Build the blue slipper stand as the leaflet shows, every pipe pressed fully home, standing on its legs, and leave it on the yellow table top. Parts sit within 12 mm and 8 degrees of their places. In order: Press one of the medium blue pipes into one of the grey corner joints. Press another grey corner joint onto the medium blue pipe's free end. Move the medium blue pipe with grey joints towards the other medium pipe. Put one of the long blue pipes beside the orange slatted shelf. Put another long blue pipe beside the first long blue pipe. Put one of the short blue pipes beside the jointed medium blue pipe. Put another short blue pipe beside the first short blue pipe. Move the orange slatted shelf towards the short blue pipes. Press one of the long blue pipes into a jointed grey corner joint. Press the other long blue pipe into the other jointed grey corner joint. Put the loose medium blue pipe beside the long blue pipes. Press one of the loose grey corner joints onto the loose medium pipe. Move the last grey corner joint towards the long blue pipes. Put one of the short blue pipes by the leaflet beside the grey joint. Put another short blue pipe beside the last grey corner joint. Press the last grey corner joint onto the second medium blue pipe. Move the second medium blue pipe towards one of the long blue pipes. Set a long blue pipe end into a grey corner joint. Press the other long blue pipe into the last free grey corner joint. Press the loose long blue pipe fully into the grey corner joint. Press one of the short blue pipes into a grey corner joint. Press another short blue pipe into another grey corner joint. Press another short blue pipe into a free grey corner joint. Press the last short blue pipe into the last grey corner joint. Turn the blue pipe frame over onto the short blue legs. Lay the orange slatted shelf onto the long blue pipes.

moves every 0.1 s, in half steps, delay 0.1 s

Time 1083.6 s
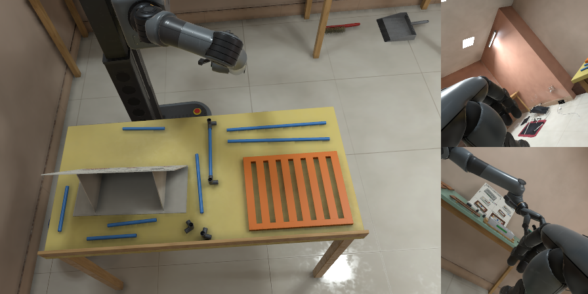C560 R492795549510582556514443581030t517524623i526570625m506570625r487541566e494702450 L525780618549577458442564550032t517478624i526429625m506430625r487460567e402764649

B500500476
R497498497 L497498497 B500500467
L498498496 B500500460
B500500453
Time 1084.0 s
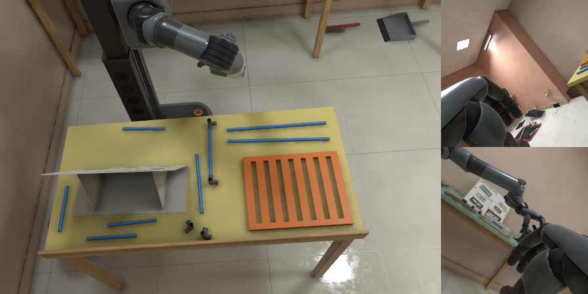C560 R492795543514582556520443579030t517524623i526570625m506570625r487541566e485702442 L531780608546577455446564554032t517478624i526429625m506430625r487460567e412764649

B500500446
B500500440
B500500435
B500500430
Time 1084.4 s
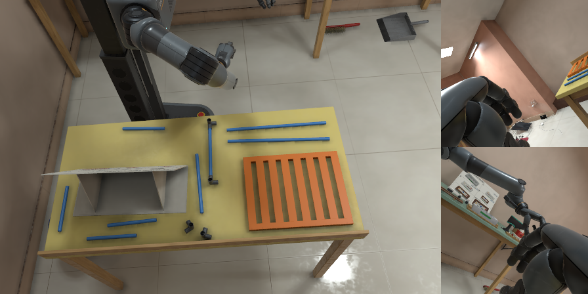C560 R491795529523582552533443575030t517524623i526570625m506570625r487541566e467702430 L541780587537577448456564562032t517478624i526429625m506430625r487460567e430764647

L500500497 B500500424
B500500421
R499500499 B500500418
R499500499 B500500417
